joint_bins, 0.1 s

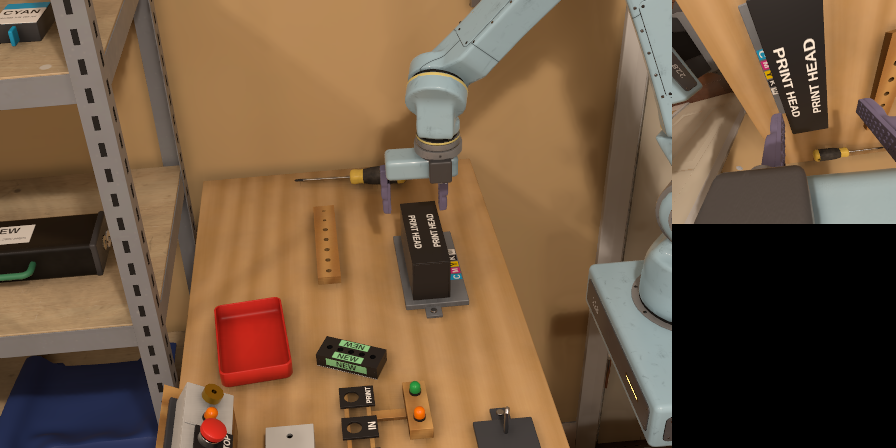R joints 41 16 29 124 -25 50 -103, 426 -103 980, -1 0 -100, 100 -5 -1, 72. Torso joints 496. Base. Camera 592 1047 1755, -1 -82 -57, -100 5 -7

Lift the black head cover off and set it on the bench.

129 128 129 128 129 127 125 255 128 128 128 128
